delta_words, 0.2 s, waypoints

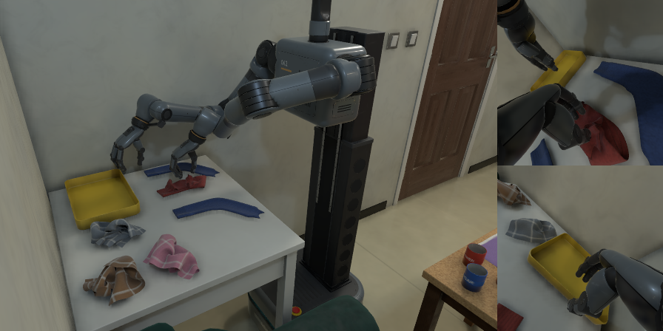R -417 580 1141, 0 100 0, -78 -1 -63, 44, tips 17 16 124, 26 76 124, 6 77 124, -15 77 121. L -232 632 1189, 9 100 1, 98 -9 19, 28, tips 17 -24 123, 26 -69 125, 6 -69 125, -15 -70 121. Base. Camera 1477, 0 46 89, 100 0 0

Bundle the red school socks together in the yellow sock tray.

R right 0 close 1t500499499i500500500m500501500r500500500 L right 13 up 30 near 15 cw 4 tipleft 2 open 1t500500500i500500500m500500500r500500500 B500500500
